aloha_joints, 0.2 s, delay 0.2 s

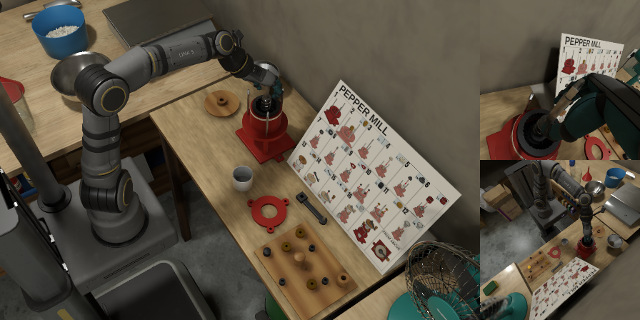R joints -49 13 -39 97 -29 47 92, 552 53 227, 26 17 -95, 55 -84 0, 34, tips 12 16 105, 17 63 105, 4 63 105. Torso joints 571. Base. Camera -2 -683 1183, 31 49 -81, 84 -54 0
[-0.861, 0.231, -0.676, 1.694, -0.505, 0.822, 1.597, 0.42, 0.012, 0.016, 0.105, 0.017, 0.063, 0.105, 0.004, 0.063, 0.105, 0.571, 0.000, 0.000, 0.000]

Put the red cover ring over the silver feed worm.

[-0.731, 0.153, -0.621, 1.735, -0.319, 0.700, 1.192, 0.42, 0.012, 0.015, 0.105, 0.017, 0.062, 0.105, 0.004, 0.063, 0.105, 0.571, 0.000, 0.000, 0.000]
